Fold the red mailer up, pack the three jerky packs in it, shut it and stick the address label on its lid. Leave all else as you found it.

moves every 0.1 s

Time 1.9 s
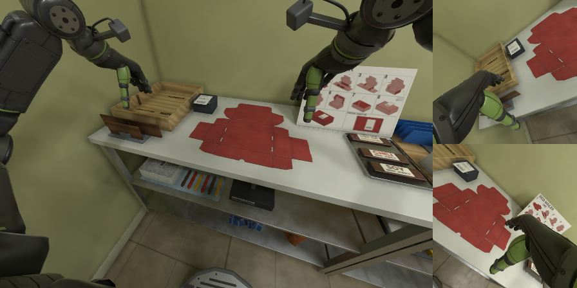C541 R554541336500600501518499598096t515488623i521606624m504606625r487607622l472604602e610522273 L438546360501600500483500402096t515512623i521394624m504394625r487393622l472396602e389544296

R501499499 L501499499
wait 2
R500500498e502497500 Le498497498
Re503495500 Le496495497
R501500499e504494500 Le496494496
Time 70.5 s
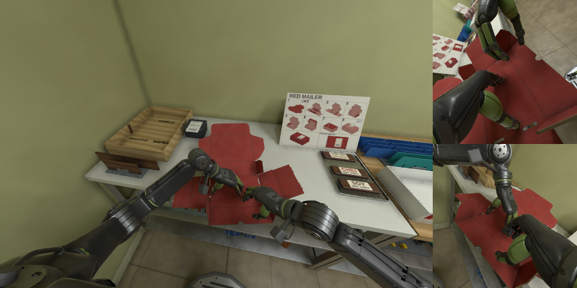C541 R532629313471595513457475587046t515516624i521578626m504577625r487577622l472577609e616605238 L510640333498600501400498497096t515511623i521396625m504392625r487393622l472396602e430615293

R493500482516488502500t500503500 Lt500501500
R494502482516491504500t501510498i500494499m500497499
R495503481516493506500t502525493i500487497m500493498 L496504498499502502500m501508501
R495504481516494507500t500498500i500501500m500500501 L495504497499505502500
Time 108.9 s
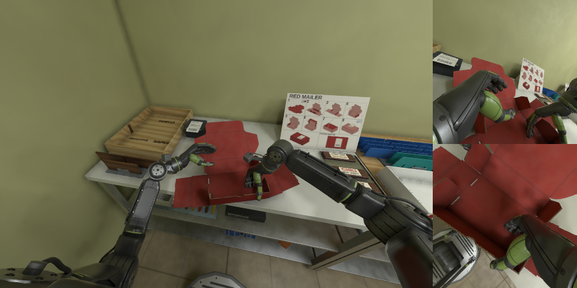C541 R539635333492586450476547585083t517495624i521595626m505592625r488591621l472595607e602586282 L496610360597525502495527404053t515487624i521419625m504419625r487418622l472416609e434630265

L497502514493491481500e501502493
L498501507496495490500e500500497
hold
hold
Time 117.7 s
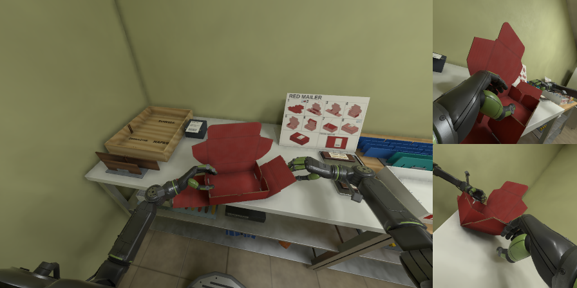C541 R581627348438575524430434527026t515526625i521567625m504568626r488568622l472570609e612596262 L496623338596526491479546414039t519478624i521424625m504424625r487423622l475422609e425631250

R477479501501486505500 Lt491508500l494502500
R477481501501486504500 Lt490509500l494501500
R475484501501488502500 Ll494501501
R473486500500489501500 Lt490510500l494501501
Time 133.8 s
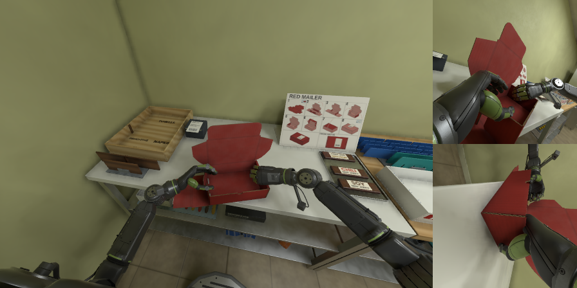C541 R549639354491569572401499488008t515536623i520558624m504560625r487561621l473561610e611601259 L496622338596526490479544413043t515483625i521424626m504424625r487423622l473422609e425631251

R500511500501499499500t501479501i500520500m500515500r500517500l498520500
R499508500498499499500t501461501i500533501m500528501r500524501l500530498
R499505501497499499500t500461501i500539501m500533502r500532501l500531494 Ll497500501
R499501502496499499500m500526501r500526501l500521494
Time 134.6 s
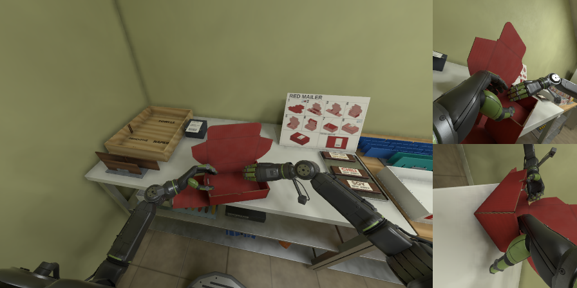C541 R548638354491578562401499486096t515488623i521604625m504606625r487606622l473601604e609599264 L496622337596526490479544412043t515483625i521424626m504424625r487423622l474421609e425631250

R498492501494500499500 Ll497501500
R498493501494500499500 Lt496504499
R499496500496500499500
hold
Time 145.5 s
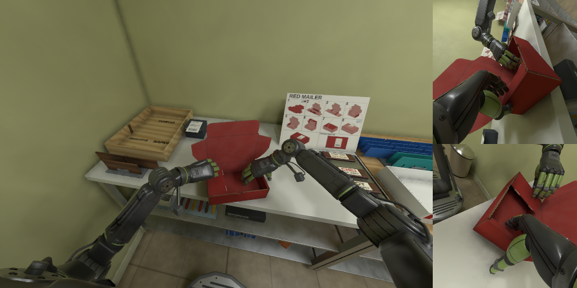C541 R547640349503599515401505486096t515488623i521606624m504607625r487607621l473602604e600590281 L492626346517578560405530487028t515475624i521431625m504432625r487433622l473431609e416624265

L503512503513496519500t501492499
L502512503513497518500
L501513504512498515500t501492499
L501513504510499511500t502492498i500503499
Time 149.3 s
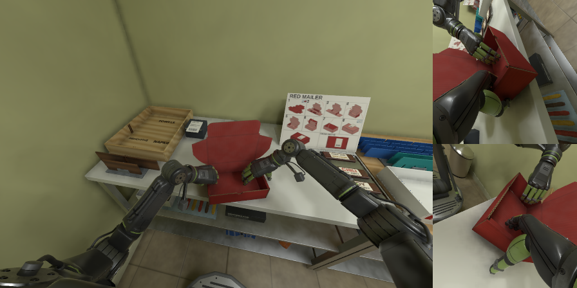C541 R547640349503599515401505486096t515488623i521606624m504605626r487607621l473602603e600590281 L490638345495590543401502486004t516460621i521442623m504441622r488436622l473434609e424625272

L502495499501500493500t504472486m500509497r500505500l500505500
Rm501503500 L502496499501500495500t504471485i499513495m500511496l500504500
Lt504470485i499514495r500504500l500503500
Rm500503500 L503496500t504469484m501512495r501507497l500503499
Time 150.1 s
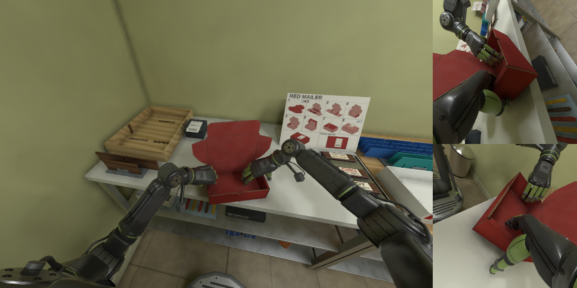C541 R547640349503599515401505486096t515488623i521606624m504606625r487607621l472602603e600590281 L490638345500588548401507487004t516461622i521443624m504442624r488441622l472440609e423626268

Rm501504501 L502497499517498504500t502477490i499508497m501508496
L502496499517499505500t502478491i499507497e503507481
L502496499518499505500t502479491m500507496
L502497500517499504500t501480491i500506497r501504498
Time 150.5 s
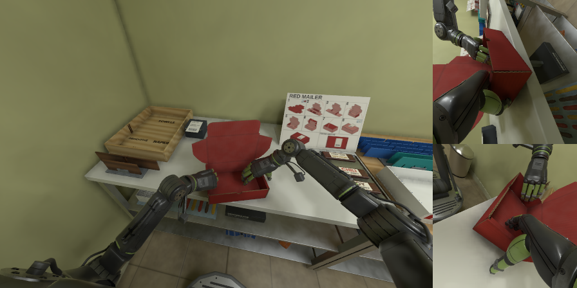C541 R547640349503599515401505486096t515488623i521606624m504606625r487607621l472603603e600590281 L490638345493574567401503486004t516462623i521443624m505442625r487441622l473440609e423628260

L502500500511499503500t501480492i500506498m500507497l499501500
L501503500
L501507500502500501500t500481492i499505498r500503499
L501510500l500501500
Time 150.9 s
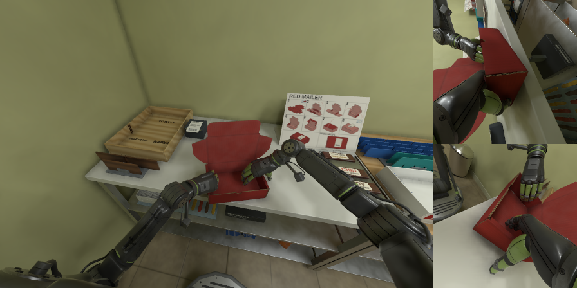C541 R547640349503599515401506486096t515488623i521606624m503606625r487607621l472603603e600590281 L490638345490568572401501486004t516462623i521443623m505442625r488442621l472441609e423629258

Lm500506497
Lt502480491i500506498m500504498
Rm502504500 Ll500501500
Rm503505500
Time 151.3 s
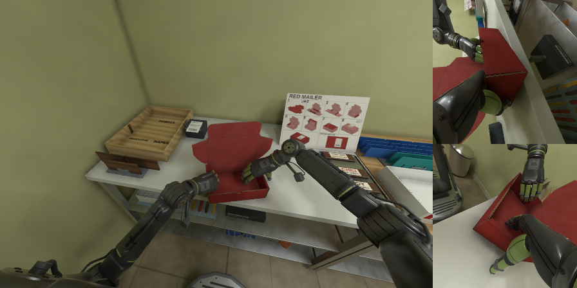C541 R547640349503599516401506487096t515488623i521606624m503606625r487607621l472603603e600590281 L491638345490569572401501486004t515462623i521443623m504442625r487442621l472441609e423629258

L501510500
L501513500
L500516500503501502500t503480492
L500516500
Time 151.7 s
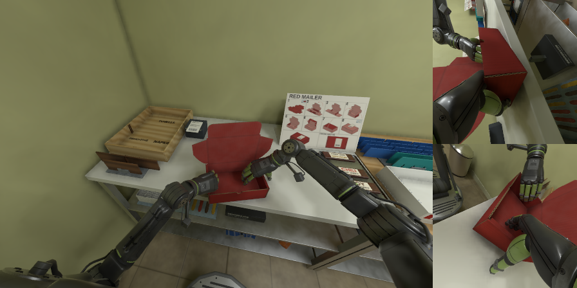C541 R548640349504599516401506487096t515488623i521606624m503606625r487607621l472603603e600590282 L491639346490568572401501486004t514462623i521443623m504442624r487442621l472441609e423629258

Lt503485494i500504498m500503498r500502499
Lt501495498i500501499m500501499r500501500
Rm503505500 Lt500501500i500499500m500499500r500499500l500499500
Rm504505500
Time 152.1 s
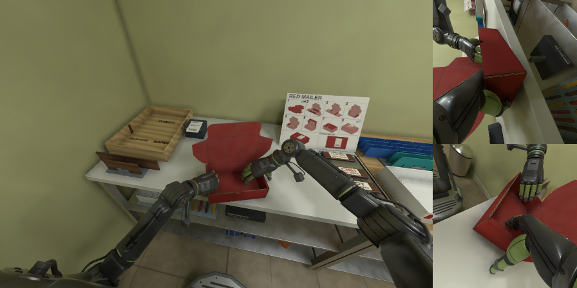C541 R547640349504599516401506487096t515488623i521606624m503606625r487607621l472603603e600590282 L491639346491569572401501486007t513465623i521443623m504442624r487442621l472441609e423629259

hold
L498514501504500502500i500501500r500499500
Rm504504501 Li500502500
Lt502496499
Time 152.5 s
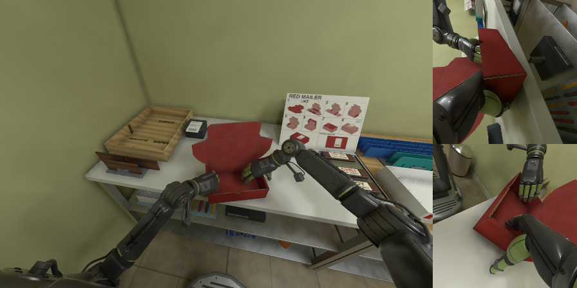C541 R547640349504599516401506487096t515488623i521606624m504607625r487607621l472603603e599590282 L491639345491570571401501486009t513467623i521444623m504441624r487440621l472440609e423629259

hold
Lt502495499
hold
R499507498 L498511502t503498498i500497500m500496500r500497500l500496500
R498500499m504504500 L498503506506501502500
R498494500 L497493511509501502500r500497500
R497491506 L497484515510500502500
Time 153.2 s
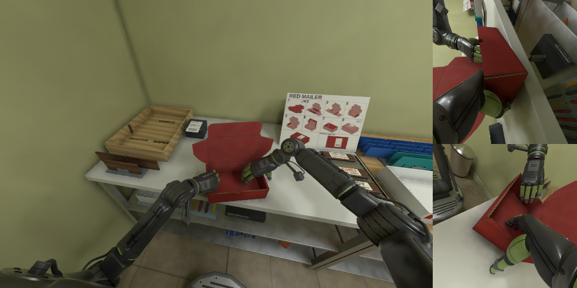C541 R547639349505599514401507486096t515488623i521606624m507610626r487607621l472603603e599590281 L491638347490567573401500486011t516466622i521441623m504438624r487437621l472437609e423629259

R497491511m498498499 L499479515508500501500t500499500
R499495513500501499500m497496499 L500485515505502500500
R501497514500503499500m497497500 L501494518502504500500
R503499512501506500500 L503498521501506500500t499501501
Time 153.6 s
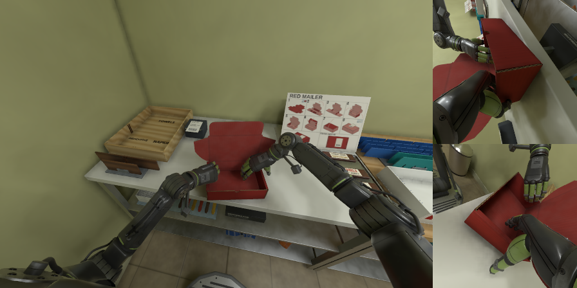C541 R547637354507599514401509488096t515488623i521606624m505607625r487607621l472603603e595587285 L491632355491562578401500489011t516465622i521441623m504438624r487437621l472437609e422627266

R504499509501508500500 L505499524501508500500e497490524
R506499508500509500500 L506500526501509500500
R506499509500510500500 L507499528500510500500t499501500
R505499509500511500500 L507499529500511500500
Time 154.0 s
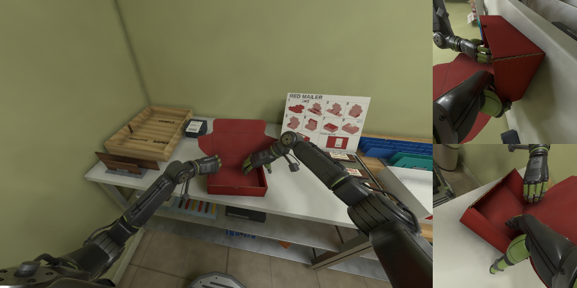C541 R549637358509599513400508502096t515488623i521606624m504607626r487607621l472603603e595587285 L493633366501562579400500502012t515467623i521441623m504438624r487437621l472437609e421621277

R504499508501511500500 L507499528500511500500
R504499506501509500500 L506499523500509500500t500501500i500499500m500499500r500498500l500498500
R503499505500506500500 L506498518500507499500r500497500l500496500
R502499503500504500500 L504498511500505499500t500501501i500498501m500499501l500496500
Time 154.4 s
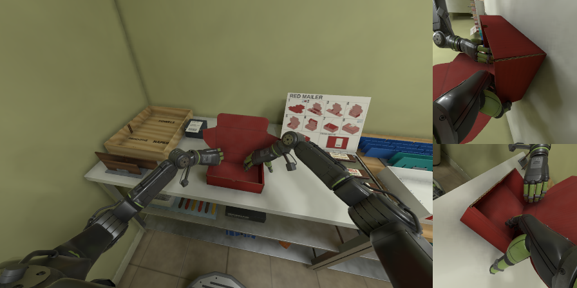C541 R551637362510599512401508515096t515488623i521606624m504607626r487607621l472603603e595587285 L497632377512562578401500515014t514468623i521440623m504437624r487435621l472435609e421615288

R501497500500503500500 L502497504499503500500t500508501i500491502m500492501r500493500l500491500
R499488491 L499491490491501500500t500509501i500490502m500492501r500493500l500492500
R497477484 L496483477482501500500t501508501i500491501m500493500r500494500
R497470482e516489494 L495476475479501500500e498489512
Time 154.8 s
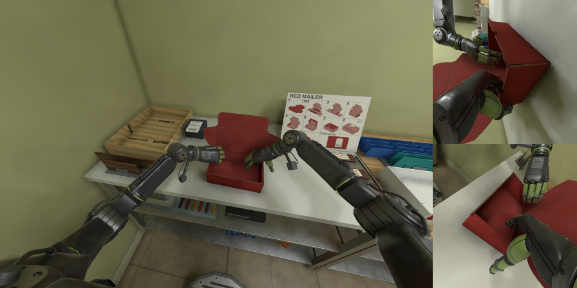C541 R550633359510599512402508518096t515488623i521606624m504607626r487607621l472603603e598586283 L496629373515572568402503518032t514476624i521430625m504429625r487428621l472426609e420612291

R498467485 L494474479479500501500
R498466488 L495473482481501501500t500501500i500499500
R498467490 L494474486483501501500
R499479493 L496484491489500501500
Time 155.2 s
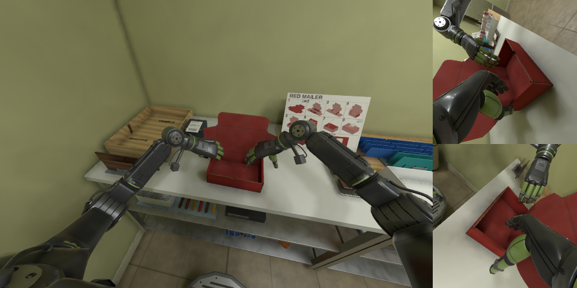C541 R550618354510599512402508518096t515488623i521606624m504607626r487607621l472603603e604580282 L494619365515588545402507518035t515478624i521428625m504428625r487427621l472425609e420606298

L498493496
hold
hold
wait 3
L500499498
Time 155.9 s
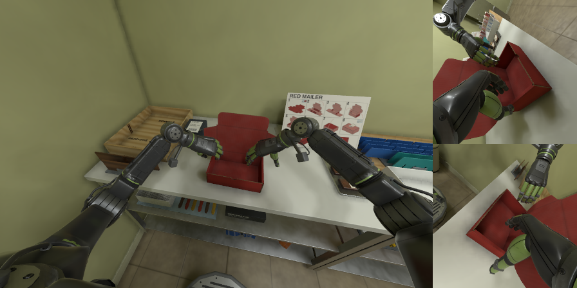C541 R550617353510599512402508518096t515488623i521606624m504607626r487607621l472603603e604580282 L494617364514590542402507518035t515478624i521428625m504428625r487427621l472425609e420605299

hold
hold
hold
R519498487499511502500t500511502i500483502m500488500r500487500l500490505 L479496496497491497500t500512500i500488500m500488500r500489500l500488500
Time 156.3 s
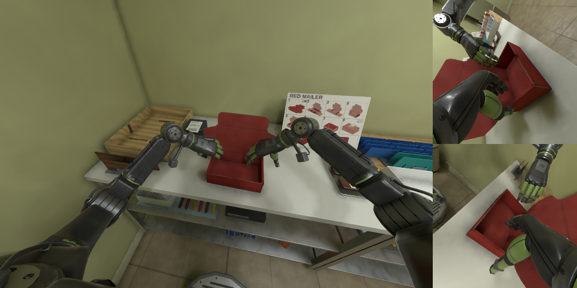C541 R550616353510599511402508519096t515488623i521605624m504606626r487607621l472603603e604580282 L493617363514590542402508516036t515479624i521428625m504427625r487427621l472425609e420605298

R538497476497522504500 L458493494494482494500t500524500i500476500m500476500r500479500l500481498
R545496471497527506500t500514501i500486501m500489500r500488500l500490504 L450491492494478493500t500531499i500472500m500475502r500471501l500477494
R543496473497527506500t500509500i500497500m500491500r500495500 L450491492494478493500t500523498m500478500r500478500l500484494
R544498475497526505500t500501499i500499499m500495499r500494500 L450492494494478493500i500491498
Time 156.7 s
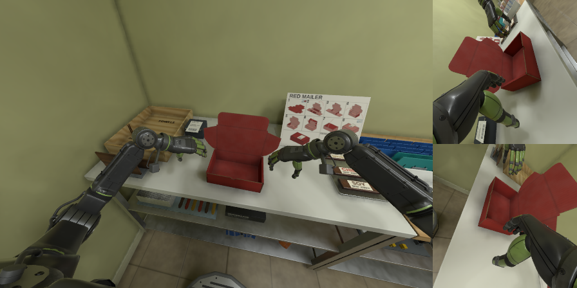C541 R569615342505600504417502556070t515504625i521588626m504591626r487592621l473591608e619581265 L471614361511592537403519482096t515511623i521397625m504397626r487396622l472399604e405605288

R544499477497526505500t500502499m500495499 L450493495493478493500i500496499r500496499l500496498e474498472
R544499478498526504500t500503500i500499500m500499500 L450493495493478493500l500497499e476497472
R544499480498525503500t500515500i499493500m500496500 L450492494494479493500e477495472
R544502482499525502500t500501500i499500500m500499500 L450492494494479493500
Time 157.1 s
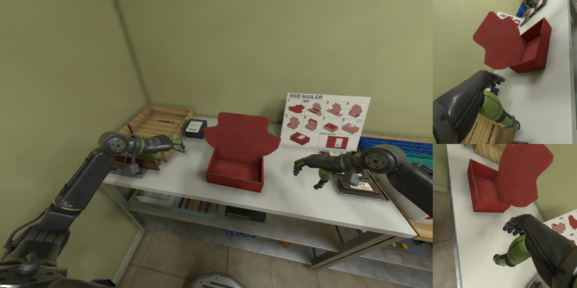C541 R589615332500600500445499583059t515512625i521584625m504587625r487588621l472591608e629576245 L449611358511594532417526450096t515512623i521396625m504394626r487394622l472397603e393604274

R545505485499525500500i500502500 L450492494493478494500
R546507488499525500500 L450492494493478494500
R546508489500525500500 L450493494494478493500
R545509489500525499500 L450493494494478493500e493499479
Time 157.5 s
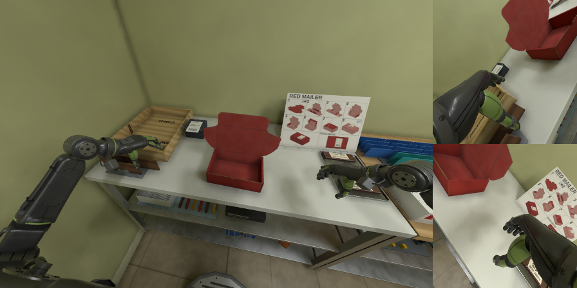C541 R609619328499600500480500598066t515506624i521588625m504587625r487588621l472591608e633570232 L427608356512596526441528424096t515512623i521396625m504394626r487394621l472397603e386601263

R545510489500525499500 L453493494493480494500e496500485
R546512490500524499500 L470496496495487497500e497499492
R543511492500522500500
R528506495500514500500
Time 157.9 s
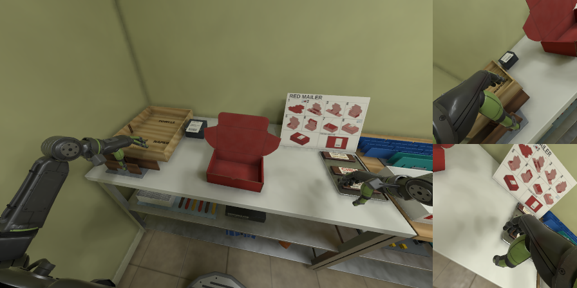C541 R628624324499600500514500599066t515506624i521588625m504587625r487588621l472591608e634566225 L417606354512597523455526414096t515512623i521396625m504394626r487394621l472397603e385601258

R509502498500505499500
R500499499 L499499499
L499499499
hold
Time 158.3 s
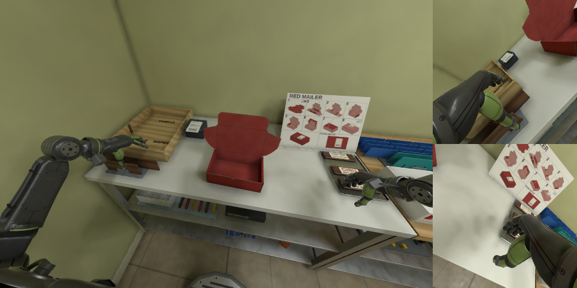C541 R629624324500600500516500599066t515506624i521588625m504587625r487588621l472591608e634566225 L417606354512597523455526414096t515512623i521396625m504394626r487394621l472397603e385601259

hold
hold
B501498500
B506490500
B514477500
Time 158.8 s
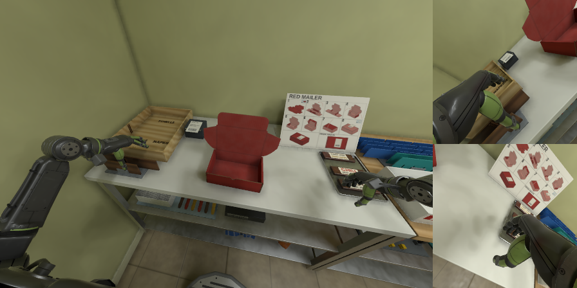C541 R629624324500600500516500599066t515506624i521588625m504587625r487588621l472591608e636566225 L417606354512597523455526414096t515512623i521396625m504394626r487394621l472397603e387601259

B522465501
B527456501
B530452500
B530452500
